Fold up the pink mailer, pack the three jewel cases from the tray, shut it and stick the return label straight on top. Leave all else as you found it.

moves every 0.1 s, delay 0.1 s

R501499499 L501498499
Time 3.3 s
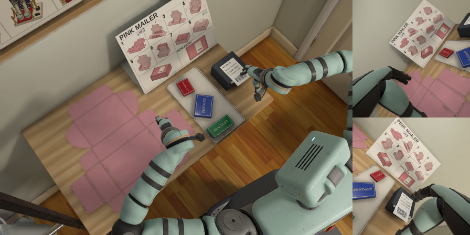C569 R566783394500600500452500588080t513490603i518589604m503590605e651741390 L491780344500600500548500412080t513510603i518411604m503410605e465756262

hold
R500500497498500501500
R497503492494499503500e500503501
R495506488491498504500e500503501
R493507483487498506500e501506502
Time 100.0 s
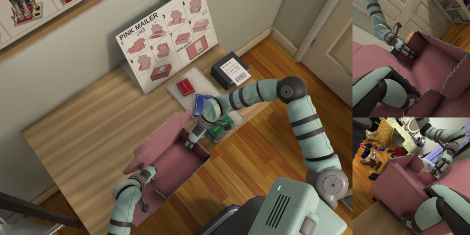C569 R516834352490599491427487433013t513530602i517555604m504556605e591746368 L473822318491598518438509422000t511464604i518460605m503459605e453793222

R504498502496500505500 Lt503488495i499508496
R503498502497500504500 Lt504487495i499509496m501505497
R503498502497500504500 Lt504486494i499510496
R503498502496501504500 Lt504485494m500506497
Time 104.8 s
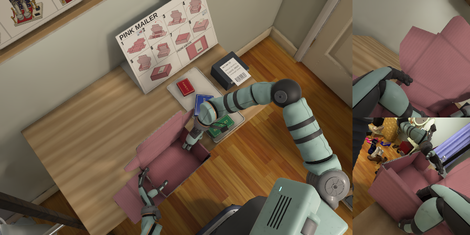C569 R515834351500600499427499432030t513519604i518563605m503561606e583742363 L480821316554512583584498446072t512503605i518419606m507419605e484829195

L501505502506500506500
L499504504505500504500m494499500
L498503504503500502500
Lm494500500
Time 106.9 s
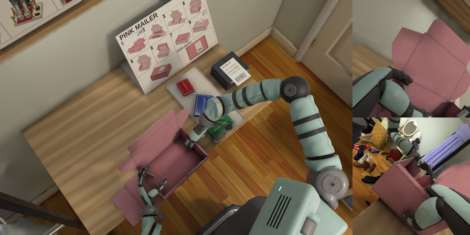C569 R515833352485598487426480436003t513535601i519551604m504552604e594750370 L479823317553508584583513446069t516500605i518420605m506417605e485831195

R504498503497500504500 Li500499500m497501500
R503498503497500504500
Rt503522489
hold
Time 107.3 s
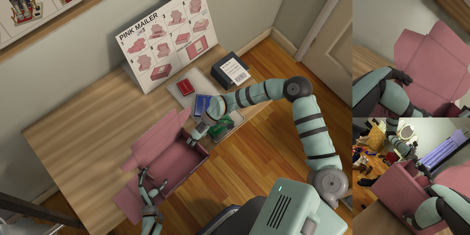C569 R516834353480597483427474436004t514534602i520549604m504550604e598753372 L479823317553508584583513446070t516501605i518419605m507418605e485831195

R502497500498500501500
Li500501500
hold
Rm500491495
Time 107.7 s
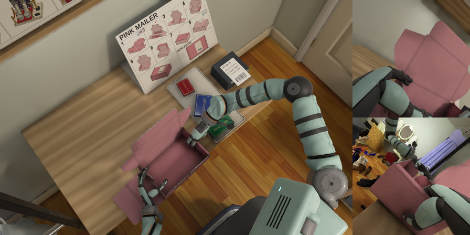C569 R516834353481597483427474437004t514533602i520549604m504550604e598753372 L479823317553508584583513446070t516501605i518419605m507418605e485831195

L501499500
L501488500i500499500
R500498500 L501477500
R498501498500499500500m500490494 L501471499
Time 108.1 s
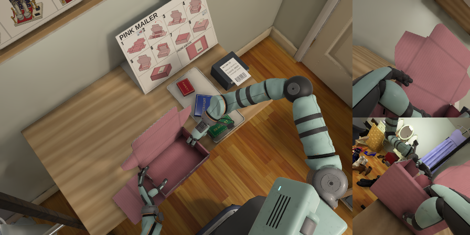C569 R516834353480597483427474437003t514534602i520549604m504550604e598753372 L479819317553508584583513446070t514502605i518419605m504418605e485831196

R498504497502498499500 L501474499t499501500
R499503498 L501485499
hold
hold
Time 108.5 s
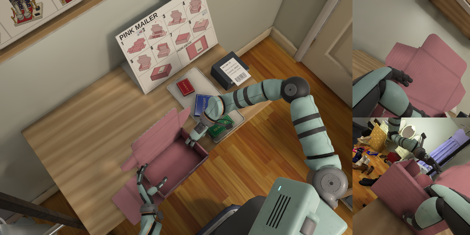C569 R516835353482597484428476435003t514534602i520549604m503550603e596753372 L479811317553508584583512446071t513503605i518419605m504418605e484830197

hold
L508498505499508510500t500498500i500503500m500504501
Rt503521490m501489494 L515497509498516520500t500497500i500504500m500506501
L516498510497518523500i500504500m500505500
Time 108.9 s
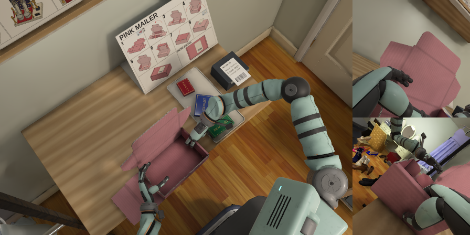C569 R516835353482597484428476435003t514534602i520549604m503550603e596754372 L482811318559515579577521439068t513502605i518420605m504420605e479826197

L517497510497518524500t500497500i500504500m500505500
L517497510497519524500i500504500m500505500
L517497510496519524500t500497500i500504500m500505500
L517496509496518524500i500504500m500505500
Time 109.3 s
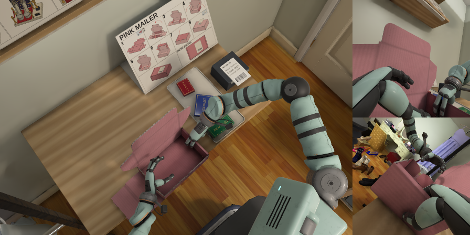C569 R515835353482597484428476435003t514534602i520549604m503550603e596754372 L490812323569540560546540421059t513498605i518426605m504427606e458801205

Rm501488493 L518496509496519524500t500498500i500505500m500505500
L518496510496519524500t500498500i500505500m500505500
L518496510496518524500i500505500m500505500
L519497509496518524500t500498500i500505500m500506500
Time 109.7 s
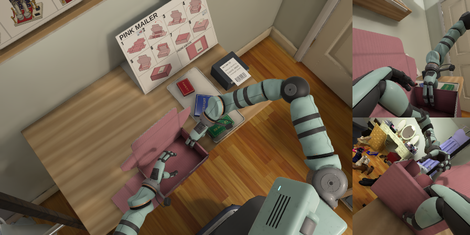C569 R515835353482597484428476435003t514534602i520549604m504550603e596753372 L497812327563567539507546411051t513496605i518431605m504433606e450772222

R501499499 L520497509496519524500t500498500i500505500m500506500
L520496510497519525500t500498500i500505500m500506500
L520497511497518524500t500498500i500505500m500506500
L523498512498517522500t500497500i500505500m500506500
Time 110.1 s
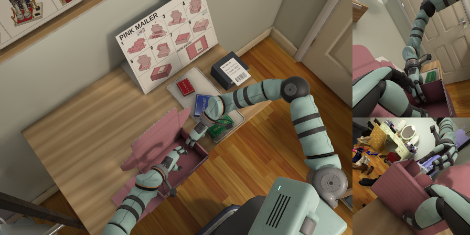C569 R515835353482597484428476435003t514534602i520549604m505550603e596753372 L505812331543588520466537414042t513494605i517437605m504440606e454748241

L527500515500516521500i500506500m500506500
L532503520503514517500t500496500i500505500m500506500
Rt503520491m500488492 L534506523505512512500t500496500i500506500m500506500
L526509517505508507500t500496500i500506500m500506500
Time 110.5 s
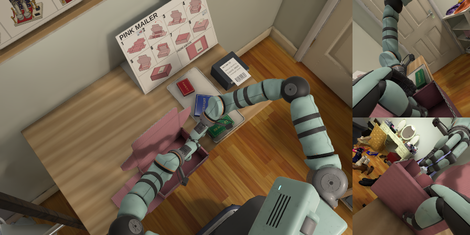C569 R516835353482597484428476435003t514534602i520549604m505550603e596753372 L517814339521597515438525425032t513490605i517444605m504447606e467734260

L516510509503504503500t500494500i500506500m500506500
L507506503502502501500t500493500i500506500m500506500
Lt500492500i500506500m500506500
Lt500492499i500506499m500505499
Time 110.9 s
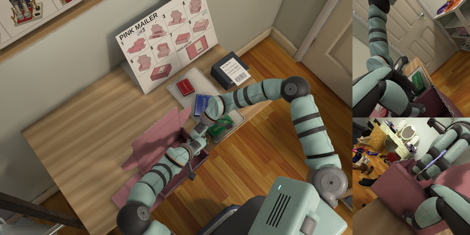C569 R516835353482597484428476435003t515533603i520549604m506550603e596753372 L522818343517597517432524431018t513484605i517451606m504455606e471737268

Lt500492499i500506499
Lt500493500i500505500
Lt500495500
Lt500495500
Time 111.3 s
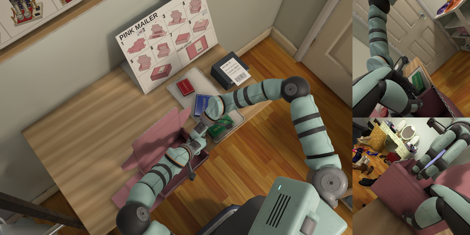C569 R516835353482597484428476435003t515533603i520549604m506550603e596753372 L522818343517597517432524431004t513475605i518457606m504458605e471737268

L500498498t499494500
Lt499494500
Lt500494500
L501498499t500494500
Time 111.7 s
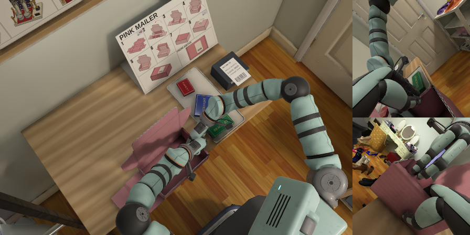C569 R516835353482597484428476435003t515533603i520549604m506550603e596753372 L522818343517597518432524431000t512469605i518458605m504459605e471737268

Lt500496499i500502499m500501500
L501500498t502485494i499510496m500505498
L501502497500501500500t501492497i499506498m500502499
R500499498500500500500 L500504497500502500500t501497499i500503499m500500499
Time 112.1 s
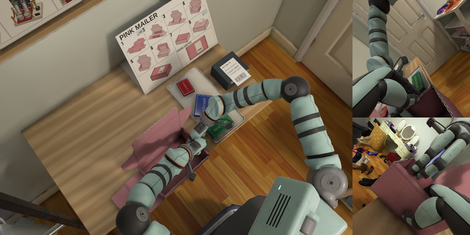C569 R516835353482597484428476435003t515533603i520549604m506550603e596753372 L523818342517597517432524431000t512465604i518458605m504460605e471737268

R501500498501501499500 L500506498
R501500497501501498500 L500508499
R501500497501501498500 L500511498i500504499m500502501
R500502496503501496500 L500513498i500503499m500502501
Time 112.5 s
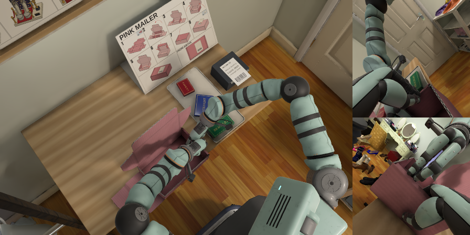C569 R516835353484598485427478436003t514533603i520549604m506550603e595752371 L523820342518597518431525432000t512466605i518460605m504459604e470739268

R500503496506500492500 Lt501496498m500501500
R500504497509500489500t505520491
R500505497511500488500 Li500502499
R500505497512500487500 L501512499t500496499
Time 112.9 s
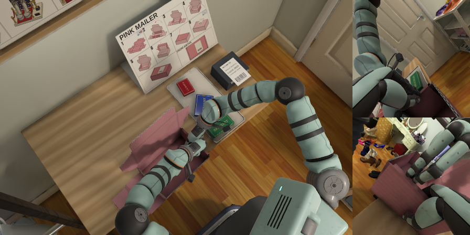C569 R515835352496600496424494435003t514533603i520549603m506550602e588746367 L522820342518597518431525432000t512467604i518460605m504461604e469740268

R500505498512500485500
R501505499510500488500 Li500499500m500498501
R503505500505500494500t505522490i497488495
hold
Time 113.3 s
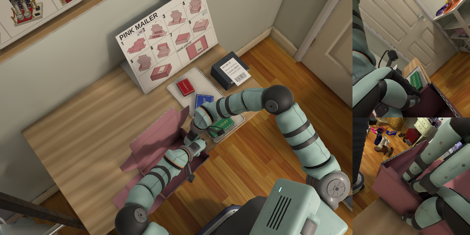C569 R515836352513598512425518436004t514531603i519547602m506548601e575736356 L522820342518597518432526432000t512467604i518460605m504461604e470741269

R504504501
Rt506523489i499490497
R503504501499500501500t503512495i500495498m499494497
R503502501497500503500t501500500i501500500m500499500
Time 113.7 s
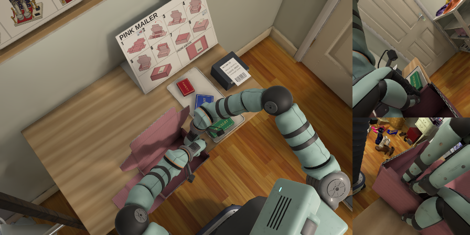C569 R515836352513598512425518436004t513531603i517547603m506548601e574736355 L522820342518597518431525432000t512467604i518460605m504461604e469741268

R503501501495500505500t500499500i500501500m500501500 L501512500
R503499501494500506500t500499500i500501500m501502500 Lt500497498
R502497501494500507500t500499500i500502500m501503500
R501496501495500507500t501498500i500502500
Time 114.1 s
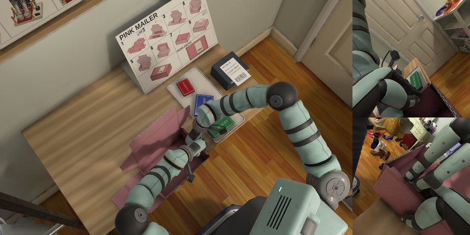C569 R516836352506600504424507435008t513529604i518550603m506550601e579738360 L522820342518597518431525432000t512468604i518461604m504461604e469741268

R500496501496500505500
R500497501
Rt500496500i500502500m499501501 L500512499
Rt499495501i500503502m498502503
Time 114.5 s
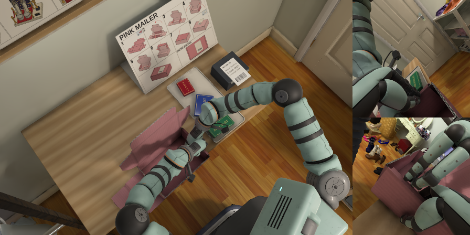C569 R516834352500600500424500435011t514527604i518551603m506552601e584741363 L523820342518597518431525432000t512468604i518461604m504461604e470741268

Ri500504502m499503503
Rm498503502
Ri500502500m499502501 Li501498500
R500499502
hold
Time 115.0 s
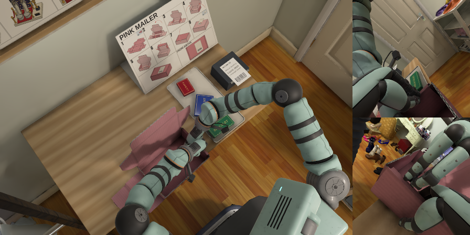C569 R516834352500600500424500435020t513523605i518555605m504556605e584741363 L523820342518597518431525432000t512468604i518461604m504461604e469741268

Ri500501501
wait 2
L501507499
L500503499
R500499500 L500498499
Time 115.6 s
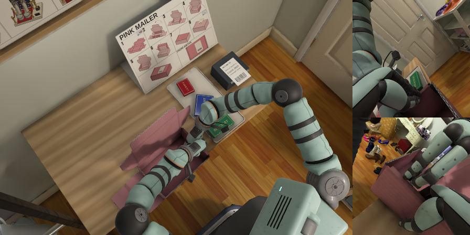C569 R515835352500600500424500435021t513522605i518557606m504556605e584741364 L523820342518597518431525432000t512468604i518461604m504461604e470740268

L501494498
L501494498i500501499m500501500
L501496498i500499500m500500499
L501498499i500498500m500500499
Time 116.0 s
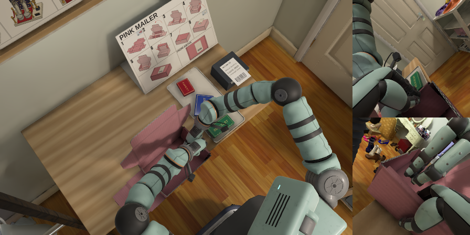C569 R515834353500600500424500435022t513522605i518557606m504556605e584741363 L522819342517597517431524432000t512468604i518461604m504460605e470738268

Rm499500501 Lm500499500
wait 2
Lm500501500
Rt500500499m500500499 L501500499
hold
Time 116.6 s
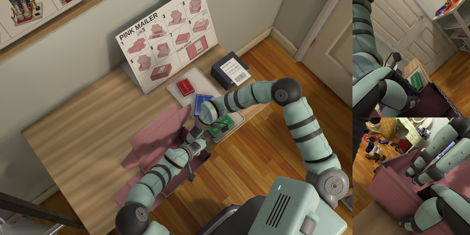C569 R515834352500600500424500435022t513522605i518557606m503557606e584741363 L522818342517597517431524432000t511467603i518461604m504459604e470738268

Rm500499499
hold
Ri500500499
R500499499t499496500i500504499m501504500 L494493496499498499500t501500500i501495501m500496501
R499499498 L483482491496494496500t500515502i502480504m499484503
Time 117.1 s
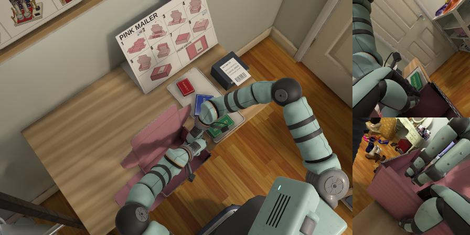C569 R515835352500600500424500435023t513521604i518557606m503557605e584741363 L522819342517597517431524432000t511468603i518461605m504460604e470738268

R498498498i500503500m501504500 L472480485494490493500t500531502i501463503m500468503e489490475
R498498498t500499500m500502500 L464486480492487490500t500534500i501460500m500468500e483496468
L461493478491484487500i499474498e483501468
L462497479492482484500i499485497m500486498e484505469
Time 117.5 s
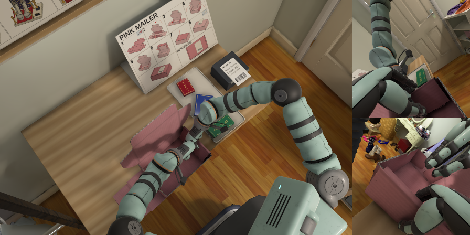C569 R514834352500600500424500435031t512518604i518561605m504562605e584741363 L511812336525596512444524421049t511492606i520430609m503432608e466734257

L465499481491481483500e485509471
Rt501506500i500497500m500498500 L466499482491480484500t501501500i499494498e488507472
R501499499t501510498i500495499m500497499 L467500482492480484500i499497498
Ri500495499 L469500482492480483500
